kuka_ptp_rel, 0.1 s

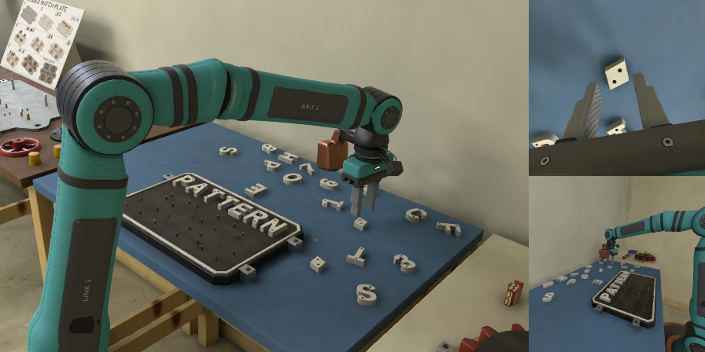R joints 39 7 97 0 76 -98, 578 -417 48, 0 0 -100, -86 52 0, 35. Camera -516 -557 652, 85 29 -44, 34 -94 4

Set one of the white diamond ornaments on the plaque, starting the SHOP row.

PTP_REL {A1 0.00, A2 0.11, A3 0.59, A4 0.00, A5 -0.70, A6 0.00}
